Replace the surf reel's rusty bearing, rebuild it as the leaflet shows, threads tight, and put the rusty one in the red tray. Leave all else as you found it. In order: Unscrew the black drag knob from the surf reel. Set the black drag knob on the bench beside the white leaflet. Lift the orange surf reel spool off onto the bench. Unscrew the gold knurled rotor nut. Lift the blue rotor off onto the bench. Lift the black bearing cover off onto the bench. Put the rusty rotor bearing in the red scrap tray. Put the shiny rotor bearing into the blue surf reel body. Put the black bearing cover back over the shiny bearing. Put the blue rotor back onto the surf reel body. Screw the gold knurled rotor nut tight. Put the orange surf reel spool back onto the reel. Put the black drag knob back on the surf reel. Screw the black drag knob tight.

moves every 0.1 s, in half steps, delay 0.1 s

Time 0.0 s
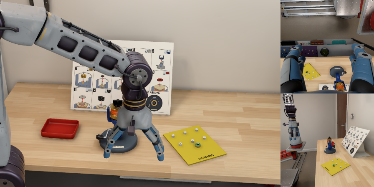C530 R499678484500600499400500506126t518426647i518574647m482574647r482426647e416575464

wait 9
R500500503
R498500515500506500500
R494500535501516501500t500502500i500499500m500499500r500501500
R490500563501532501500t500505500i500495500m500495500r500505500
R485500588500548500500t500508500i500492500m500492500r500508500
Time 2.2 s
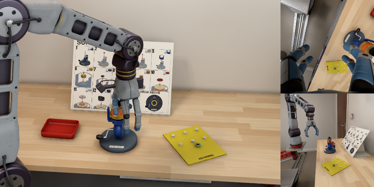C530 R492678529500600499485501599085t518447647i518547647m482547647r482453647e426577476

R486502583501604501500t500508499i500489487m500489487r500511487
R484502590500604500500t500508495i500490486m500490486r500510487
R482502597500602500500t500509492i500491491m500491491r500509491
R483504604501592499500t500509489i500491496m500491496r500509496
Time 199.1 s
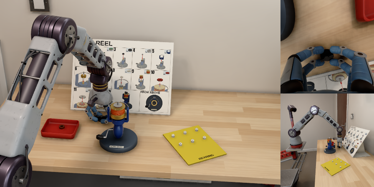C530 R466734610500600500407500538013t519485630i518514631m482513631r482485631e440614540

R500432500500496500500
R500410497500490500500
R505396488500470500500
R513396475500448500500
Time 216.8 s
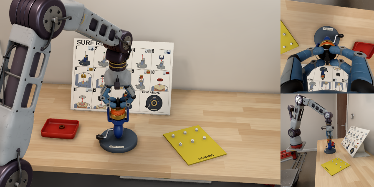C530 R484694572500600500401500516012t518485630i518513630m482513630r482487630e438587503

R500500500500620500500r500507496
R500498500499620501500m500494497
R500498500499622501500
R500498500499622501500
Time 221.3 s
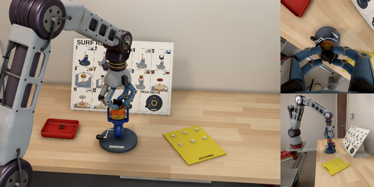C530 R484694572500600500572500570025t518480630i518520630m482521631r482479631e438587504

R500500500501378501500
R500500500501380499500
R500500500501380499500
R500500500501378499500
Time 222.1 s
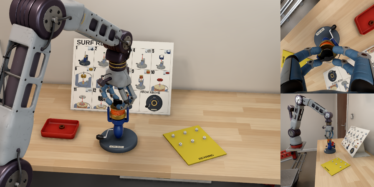C530 R484694572500600500411500546025t518480630i518520630m482521631r482479631e438587503

R500500500500378500500
R500500500500380500500t500503501i500497501m500496500r500504500
R500500500501380499500t500504501i500496501m500495500r500505500
R500500500501406499500t500504500i500495500m500495500r500505500
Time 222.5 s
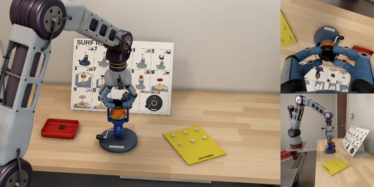C530 R484694572500600500405500469024t518480630i518520630m482520631r482480631e439587504

R500500500500452500500t500504500i500495500m500495500r500505500
Rt500498500i500495500m500498500r500505500
Ri500499500m500501500r500505500
Rt500501498i500497498m500497498r500502498
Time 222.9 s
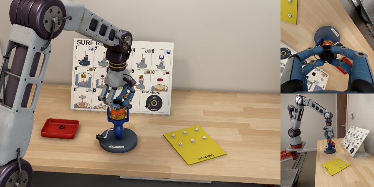C530 R484694572500600500427500432016t518483631i518515631m482515631r482486631e438587504

R500500500500528500500t500504498i500494497m500494497r500505497
R500500500500574500500t500505498i500493496m500492496r500506496
R500500500500608500500t500503499i500495497m500494497r500505497
R500500500499620501500m500495498
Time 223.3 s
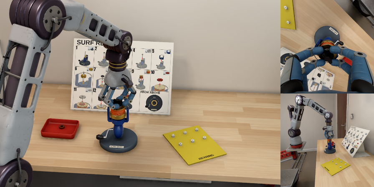C530 R484694572500600500408500462013t518484630i518513630m482513630r482488630e438587503

R500498500499620501500t500503498i500495497r500505497
R500498500499620501500i500494497m500494497r500506497
R500500500500620500500t500504498m500493497
R500500500500622500500
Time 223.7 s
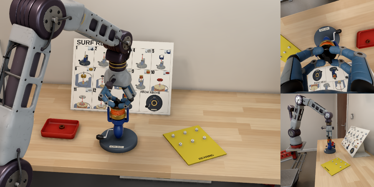C530 R484694572500600500412500548012t518485629i518513630m482513630r482488630e438587504

R500498500499622501500
R500498500499620501500
R500500500499620501500
R500500500500620500500
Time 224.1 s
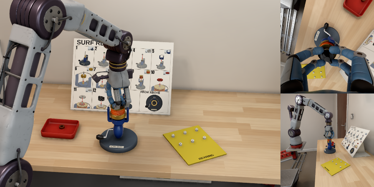C530 R484694572500600500471500596012t518485630i518512630m482512630r482488630e439587504

R500498500500622500500
R500498500499622501500
R500500500499620501500
R500500500499620501500
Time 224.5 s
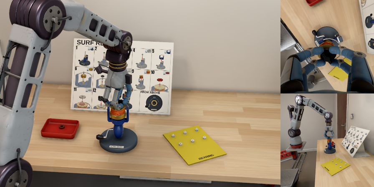C530 R484694572500600500565500576012t518485630i518512630m482512630r482488630e439587504

R500498500500620500500
R499500501500622500500
R499500501500622500500
R500500500499620501500
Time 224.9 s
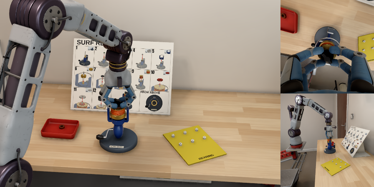C530 R484695572500600500600500497012t518485630i518512630m482512630r482488630e438587503

R500498500499620501500
R500498500499620501500
R499500501500620500500
R501500501499622499500
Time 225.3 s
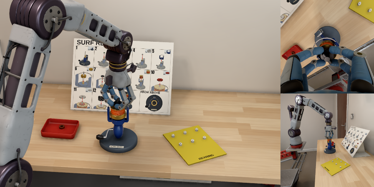C530 R484694572500600500561500420012t518485630i518512630m482512630r482488630e438587503

R501500501497622500500
R501500501499620501500
R500500500500594500500t500502499i500497499m500497499r500503499
R500498500500550500500t500499500i500499500m500499500r500500501
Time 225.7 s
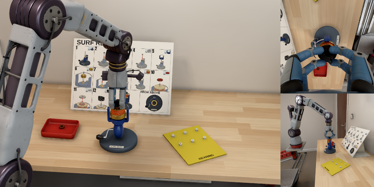C530 R484695572500600500478500402011t518485629i518512630m482512630r482488630e438587504

R500500500500516500500i500501500m500501500r500499500
R501500501500504500500t500499500
Ri500501499m500501499r500499499
Rt500499500r500499500
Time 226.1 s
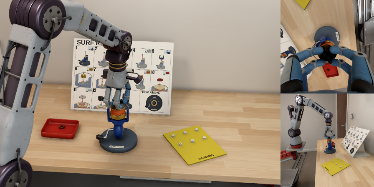C530 R484694572500600500465500406014t518484630i518514630m482514630r482487630e438587504

Rt500494500i500505499m500505499r500494499
Ri500507500m500506500r500492500
Rt500497501i500507501m500507501
R499500499500486500500t500501501i500503501m500504501r500497501
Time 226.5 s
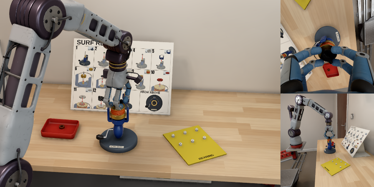C530 R484694572500600500465500406023t518479630i518518629m482518630r482482629e438587504

R499500499500442500500m500501501
R500500500500402500500i500499500m500499500
R500500500500386500500
R500500500501384499500
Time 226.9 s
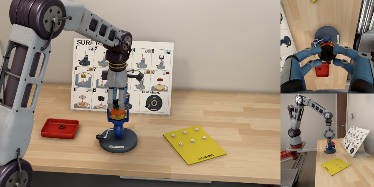C530 R484694572500600500513500401025t518480631i518521630m482521631r482479630e439587504

R500500500501384499500
R500500500500384500500
R500500500500384500500
R500500500500384500500
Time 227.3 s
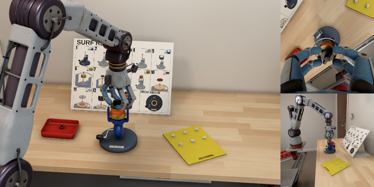C530 R484694572500600500584500445025t518480631i518520630m482521631r482479630e438587504

R500500500500384500500
R500500500501384501500
R500500500503384500500
R500500500501382499500
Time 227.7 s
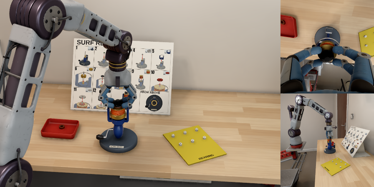C530 R484694572500600500596500527025t518480631i518520630m482521631r482479630e438587504

R500500500500382500500
R500500500500384500500t501502500i500498500m500498500r500502500
R500500500501384499500t501504500i500495500m500495500r500505500
R500500500501398499500t500504500
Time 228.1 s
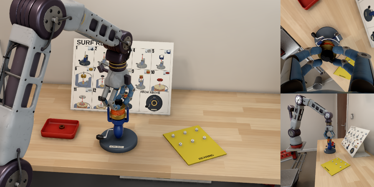C530 R484694572500600500542500591023t518481631i518520630m482520630r482480630e438587503

R500500500500440500500t500504500i500495500m500495500r500505500
Rt500503500i500495500m500495500r500505500
Rt500503500i500495500m500495500r500505500
Rt500499499i500499499m500499499r500501499
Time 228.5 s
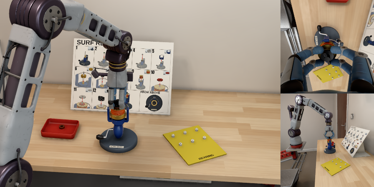C530 R484694572500600500505500600013t519485631i518514631m482515631r482485631e438587504

R500500500500514500500t500502497i500494496m500494496r500506496
R500500500500558500500t500506495i500489493m500489493r500511493
R500500500499598501500t500508495i500487492m500486492r500514492
R500498500499614501500i500488493m500488493
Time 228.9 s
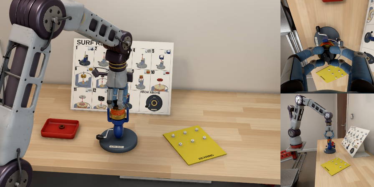C530 R484695572500600500533500594010t519486629i518512629m482512629r482487629e439587504

R500498500500616500500t500508497i500488494m500487494r500512494
R500498500500616500500i500488494
R500498500500616500500i500488494r500512494
R500498500499618501500r500513494
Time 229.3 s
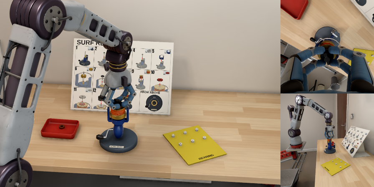C530 R484695572500600500593500537007t519488629i518511629m482511629r482488629e439587504

R500498500499610501500
R499498501499586499500
R499498501499566499500
R500500500500558500500
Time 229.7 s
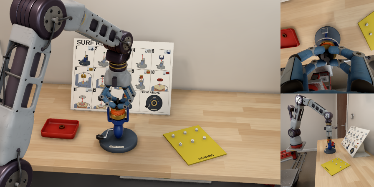C530 R484695572500600500596500472007t519488630i518511630m482511630r482489630e439587504

R500500500500556500500i500487493m500487492
R500500500500556500500
R499500501500552500500
R499500501500538500500
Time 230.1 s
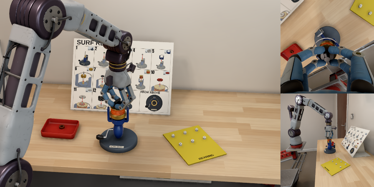C530 R484695572500600500573500432007t519487630i518510630m482512630r482490630e438587504

R500500500500526500500
R500500500500492500500t500510495i500487492m500485492r500512492
hold
R500500500500494500500
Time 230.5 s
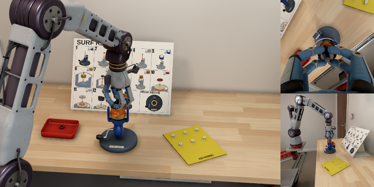C530 R484695572500600500567500426006t519488630i518509630m482511630r482490630e438587503

hold
hold
R500500500499510501500
R499498501499516501500
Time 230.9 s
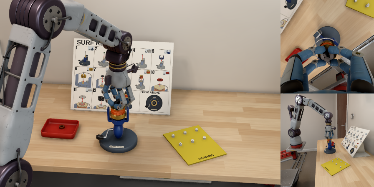C530 R484695572500600500569500428005t519489630i518510630m482511630r482490630e439587504

R499498501500514500500
hold
hold
Rm500485492r500513492
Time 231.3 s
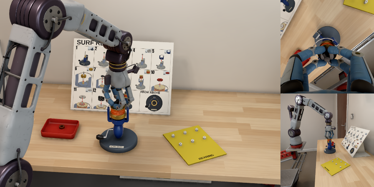C530 R484695572500600500565500424005t519489630i518509630m482511630r482491630e438587504

Rt500504497i500493495m500491495r500507495
Rt500496500i500504499m500502499r500496499
Rt500490501i500512501m500510501r500488501
Rt500490501i500513501m500510501r500487501
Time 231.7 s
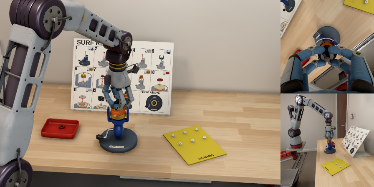C530 R484695572500600500565500424009t519486630i518511629m482513630r482489629e438587504

Rt500491501i500512501m500510501r500486501
Rt499497500i500505500m500504500r500494500
Rt499500500i500501500r500499500
hold
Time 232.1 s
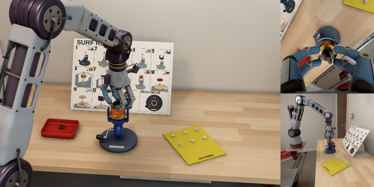C530 R484694572500600500563500423031t518477631i518523630m482523631r482476630e438587503

hold
Ri500499500r500501500
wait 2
R500478500
R500454500500498500500
R501432499500490500500
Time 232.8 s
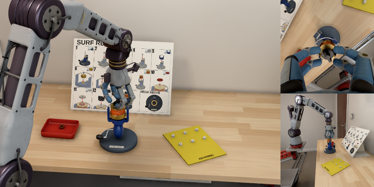C530 R484690572500600500564500423029t518478631i518522630m482523630r482478630e437586502

R500424497500478500500t500498500i500502500m500502500r500498500
R491434487500454500500t500495500i500506500m500505500r500494500
R482456474500432500500t500491500i500509500m500508500r500491500
R478468466500420500500t500490504i500511504m500510504r500489504
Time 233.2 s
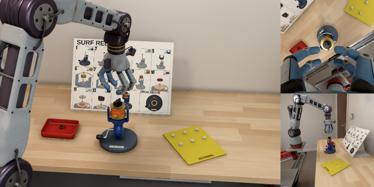C530 R482676569500600500585500447038t518473631i518527630m482527631r482473631e433583495

R479468465500420500500t500489508i500511508m500511508r500489508
R478460466500424500500t500489512i500511512m500512512r500489512
R478452466500430500500t500490512i500510512m500511512r500490512
R483460475500452500500t500490508i500511508m500511508r500489508
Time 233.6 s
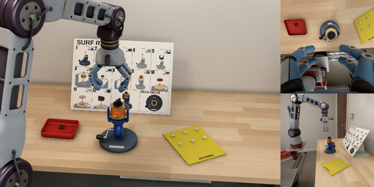C530 R477668562500600500600500500068t518458643i518542643m482542643r482458643e427579487

R491476484499476501500t500489503i500510504m500510504r500490504
R496490493499490501500t500489500i500511501m500510501r500489501
Rt500490499i500510500m500509500r500490500
R500500500t500494500
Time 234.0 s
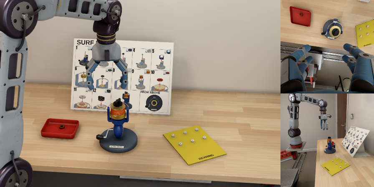C530 R476665560500600500599500512091t518446647i518553647m482553647r482447647e426578484

Rm500504500r500497500
Ri500501500
hold
hold
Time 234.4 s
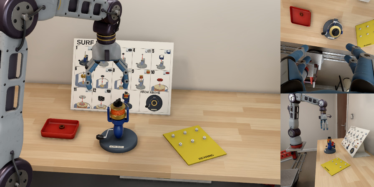C530 R476665560500600500599500512100t518442647i518558646m482558647r482442647e426578484

hold
hold
hold
hold
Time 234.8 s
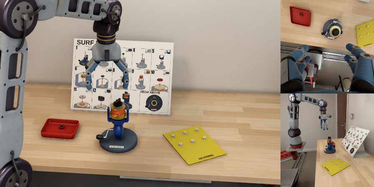C530 R476665560500600500599500512100t518442647i518558646m482558647r482442647e426578484

done
